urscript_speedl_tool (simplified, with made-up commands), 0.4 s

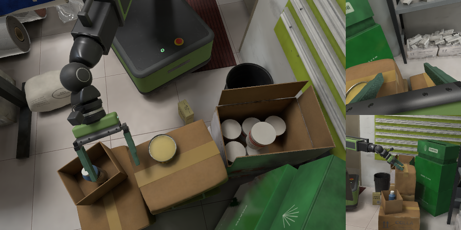R -186 614 95, 28 58 -76, -94 0 -35, 110. Camera 1206, -4 93 37, 100 5 0

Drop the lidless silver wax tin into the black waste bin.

speedl(in_tool([0.005, -0.211, -0.030, -0.13, 0.09, 0.09]), a=5)
rq_move(0)
